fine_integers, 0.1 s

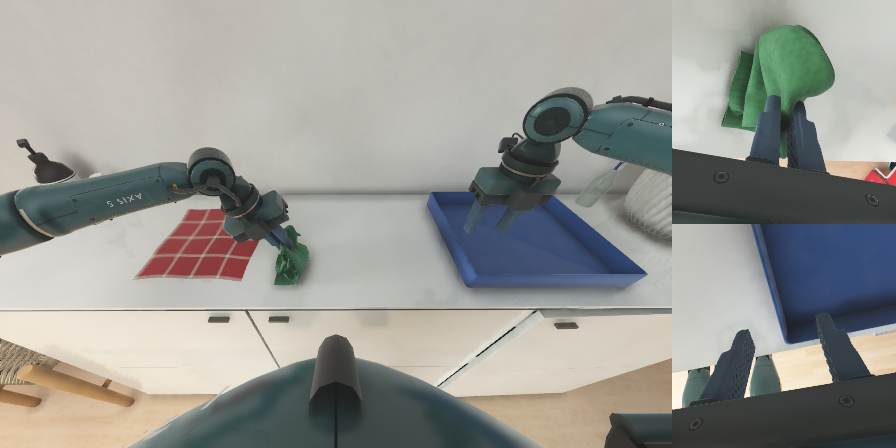R 435 -299 132, 0 0 -100, -1 -100 0, 53. L 444 114 71, 10 -38 -92, 18 -90 39, 8. Base. Head 0 43. Camera 112 0 440, 73 0 -68, 0 -100 0
43491,-29860,13200,-31392,83,-32,5345,44428,11400,7069,27259,2833,898,758,0,0,0,-2,7498

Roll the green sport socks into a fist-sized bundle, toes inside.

43487,-29872,13193,-31402,85,-34,5345,44229,14073,5663,25234,4151,1359,451,-3,6,0,-11,7498
